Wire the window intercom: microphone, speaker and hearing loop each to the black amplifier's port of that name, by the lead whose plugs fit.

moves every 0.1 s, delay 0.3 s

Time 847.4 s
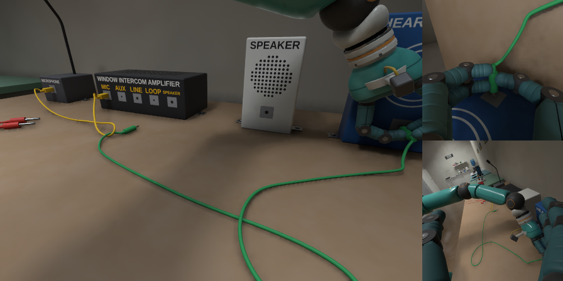C524 R588456293417507556555529578126t500425646i512574647m488574647e620509214 L582533328556582486426557536003t500512631i512492632m488491632e479470316 E523524

Lt500492495i500507496
L500499503m500508496
Li500506496
Li500507496
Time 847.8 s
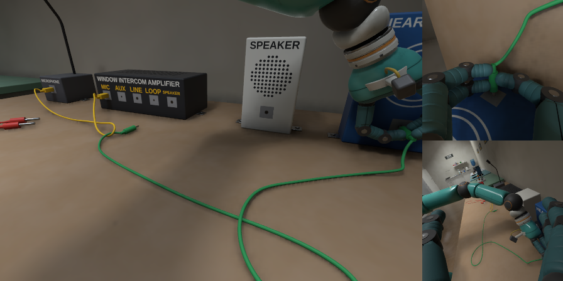C524 R588456293417507556555529578126t500425646i512574647m488574647e620508214 L582532328558581489426557536003t500512631i512492632m488491632e478469317 E523524

L500498504500500500500t500491495m500509495
L499498505
L500498507500500500500t500491494
L501499508
hold
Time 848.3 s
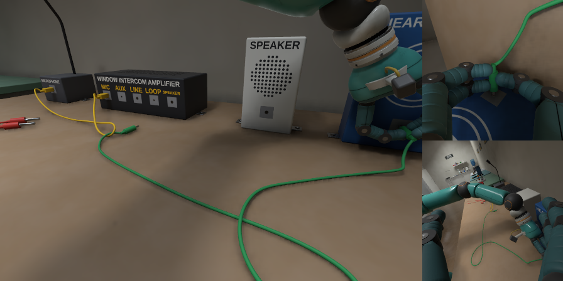C524 R588456293417507556555529578126t500425646i512574647m488574647e620508214 L582532329557581489426557536004t500512631i512492632m488491632e478469317 E523524

hold
L501499506t500489493i500509495m500511494
L502500506t500482487i500515490m500517489
L502500507t500475479i500521485m500523484
L502500508
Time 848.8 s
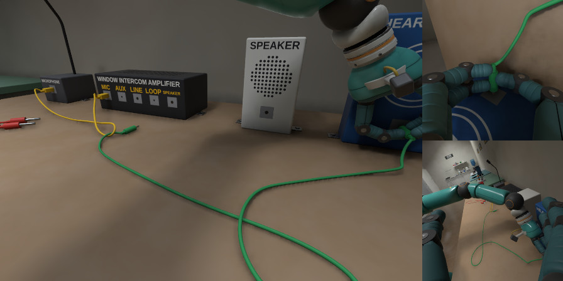C524 R588456293417507556555529578126t500425646i512574647m488574647e620508214 L582532329557581488426557536004t500512631i512492632m488491632e478470317 E523524

L502499509
L503499510
hold
hold
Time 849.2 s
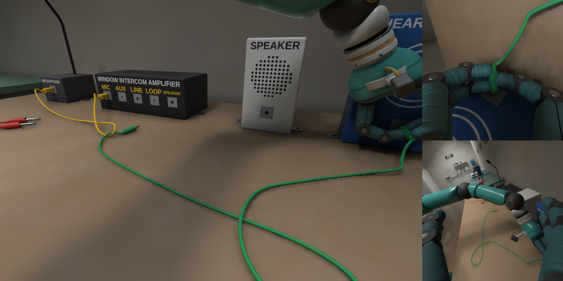C524 R588456293417507556555529578126t500425646i512574647m488574647e620509214 L582532329557581488426557536003t500512631i512492632m488491632e479470316 E523524

hold
L501499508499500498500
L501498507497501496500
L501498507496501495500
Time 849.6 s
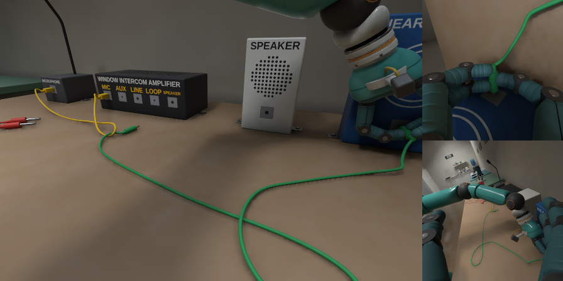C524 R588456293417507556555529578126t500425646i512574647m488574647e620509214 L582532329557581488426557536003t500512631i512492632m488492632e479470316 E523524

L501498507496501495500
L501498507497501496500
L501498507497501497500
L502499507
